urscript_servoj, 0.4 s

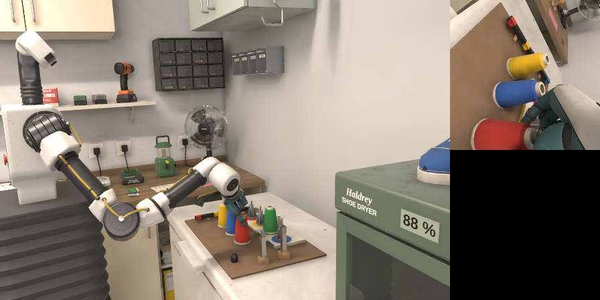R joints 25 33 93 62 -81 -76, 552 -350 73, 42 -12 -90, 29 96 1, 19, tips 15 23 124, 16 70 125, 7 43 67, -10 40 60, -21 40 54. Torso joints 381. Base. Camera -88 -1364 545, 49 85 -19, 86 -51 -4
servoj([0.4311, 0.5830, 1.6213, 1.0775, -1.4078, -1.3218])
rq_move(205)
set_thumb([0.015, 0.023, 0.124])
set_index([0.016, 0.070, 0.125])
set_middle([0.007, 0.043, 0.067])
set_ring([-0.010, 0.040, 0.060])
set_little([-0.021, 0.040, 0.054])
set_torso([0.381])
set_base([0.000, 0.000, 0.0000])

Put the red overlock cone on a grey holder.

servoj([0.4409, 0.5942, 1.6422, 1.0849, -1.4263, -1.2979])
rq_move(245)
set_thumb([0.017, 0.045, 0.118])
set_index([0.018, 0.049, 0.119])
set_middle([0.007, 0.044, 0.063])
set_ring([-0.011, 0.042, 0.057])
set_little([-0.021, 0.041, 0.052])
